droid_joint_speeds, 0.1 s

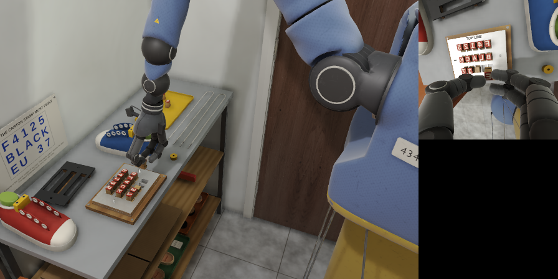R joints 4 137 -67 135 -10 -2 -79, 281 -706 932, 19 -8 -98, -98 -9 -19, 7, tips 0 -16 159, 15 15 160, -15 13 159. Torso joints 687. Base. Camera 856 -39 1670, -64 -47 -60, -61 80 2

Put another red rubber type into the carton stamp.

[-0.04, -0.14, 0.02, -0.02, -0.01, -0.13, -0.01, 0.97, 0.000, 0.000, 0.000, 0.000, 0.000, 0.000, 0.000, 0.000, 0.000, 0.002, 0.000, 0.000, 0.00]
